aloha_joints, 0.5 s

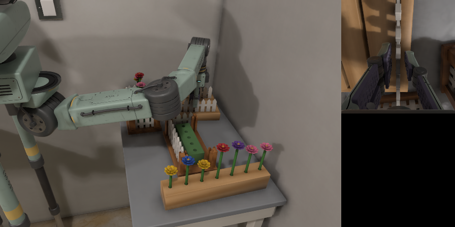R joints 22 100 -86 82 -80 96 -109, 772 196 85, 0 0 -100, -17 -99 0, 20. Torso joints 604. Camera 432 -716 662, 21 81 -55, 97 -23 3
[0.381, 1.752, -1.497, 1.427, -1.399, 1.669, -1.910, 0.17, 0.604]

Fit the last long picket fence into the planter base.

[0.382, 1.752, -1.497, 1.427, -1.399, 1.670, -1.910, 0.00, 0.604]
